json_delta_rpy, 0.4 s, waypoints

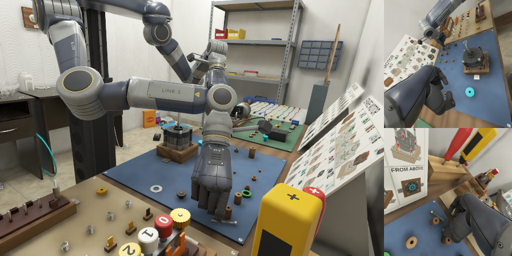R 625 -228 27, 0 0 -100, 42 -91 0, 7, tips 18 31 107, 18 63 108, 6 44 74, -10 41 66, -21 39 59. L 410 140 153, 0 0 -100, -56 83 0, 9, tips 18 -30 106, 18 -64 108, 6 -44 74, -10 -40 66, -21 -39 60. Base. Camera 764 -585 332, -49 82 -32, 85 53 6

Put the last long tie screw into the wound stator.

{"right": {"position": {"x": -0.1, "y": -0.3, "z": -29.0}, "grip": 0.07, "thumb": {"thumb_x": 0.0, "thumb_y": -0.3, "thumb_z": -0.5}, "index": {"index_x": 0.4, "index_y": -0.6, "index_z": -0.3}, "middle": {"middle_x": -0.1, "middle_y": 0.0, "middle_z": 0.1}, "ring": {"ring_x": 0.0, "ring_y": 0.0, "ring_z": 0.1}, "little": {"little_x": 0.1, "little_y": 0.1, "little_z": 0.3}}, "left": {"position": {"x": 0.2, "y": -0.1, "z": 0.1}, "thumb": {"thumb_x": 0.0, "thumb_y": 0.1, "thumb_z": -0.1}, "index": {"index_x": 0.1, "index_y": 0.4, "index_z": -0.3}, "middle": {"middle_x": 0.0, "middle_y": -0.2, "middle_z": -0.5}, "ring": {"ring_x": -0.1, "ring_y": 0.1, "ring_z": -0.1}, "little": {"little_x": 0.2, "little_y": 0.0, "little_z": 0.1}}, "base": {"forward": 0.1, "left": 0.1, "turn_left": 0.0}}
